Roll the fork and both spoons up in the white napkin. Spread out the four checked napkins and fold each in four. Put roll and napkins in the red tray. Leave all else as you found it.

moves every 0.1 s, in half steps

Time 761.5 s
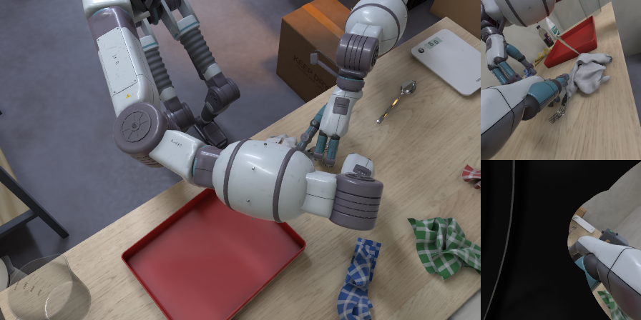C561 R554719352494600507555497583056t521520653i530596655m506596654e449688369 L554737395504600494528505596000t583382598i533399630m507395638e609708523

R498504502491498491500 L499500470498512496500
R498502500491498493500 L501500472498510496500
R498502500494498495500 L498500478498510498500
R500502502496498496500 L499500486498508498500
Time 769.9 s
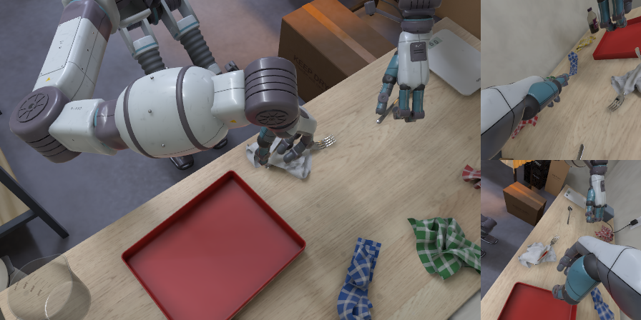C561 R515688358474595484582531549034t521531653i530585654m506585654e407668362 L588701404501600500490500599000t583382598i533399630m507395638e613688534

hold
hold
hold
hold
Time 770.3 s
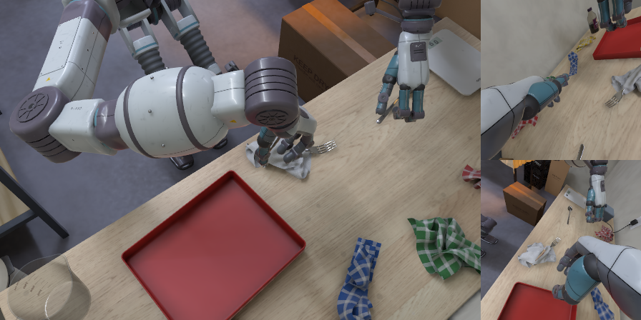C561 R515688358474595484582531549034t521531653i530585654m506585654e407668362 L588701404501600500490500599000t583382598i533399630m507395638e613688534

hold
hold
hold
hold
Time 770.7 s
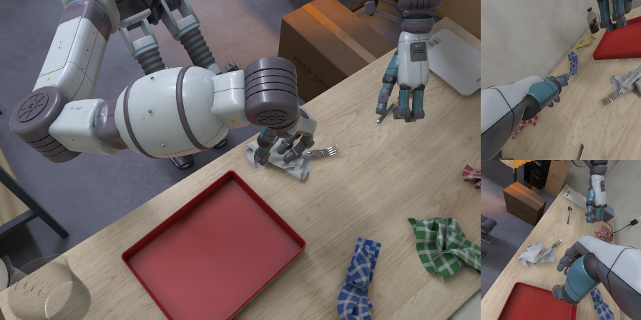C561 R515688358474595484582531549034t521531653i530585654m506585654e407668362 L588701404501600500490500599000t583382598i533399630m507395638e613688534

R508504521500506502500e504494500
R516506544500512502500e506494501
R522510562498516502500e508494501
R523514571498520502500e510494501
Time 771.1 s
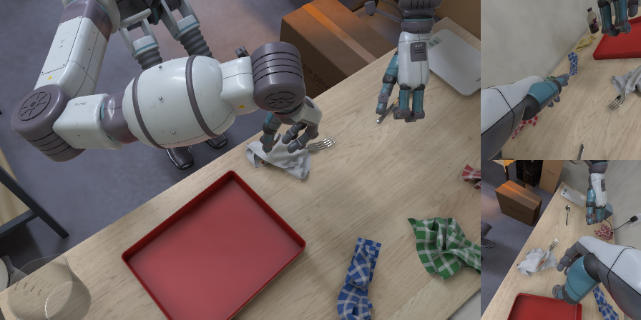C561 R518689365471595486585532542034t521531653i530585654m506585654e409667362 L588701404501600500490500599000t583382598i533399630m507395638e613688534

R523518574500520502500e512494501
R521520570500520502500e512496501
R516522560500516502500e514504499
R510526545500512500500e508510499
